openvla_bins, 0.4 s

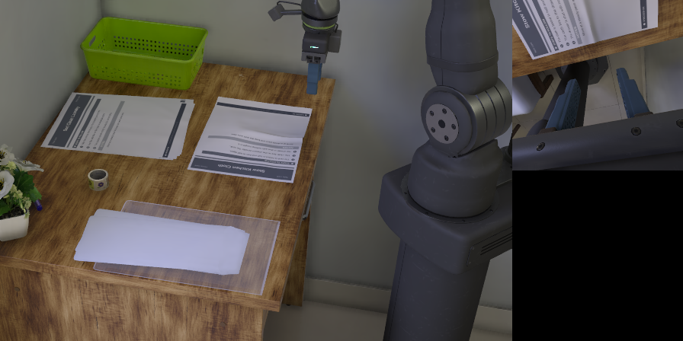R 117 -181 1723, -3 80 60, 19 -58 79, 48. Camera 1778, 3 -80 -60

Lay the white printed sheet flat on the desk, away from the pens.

done
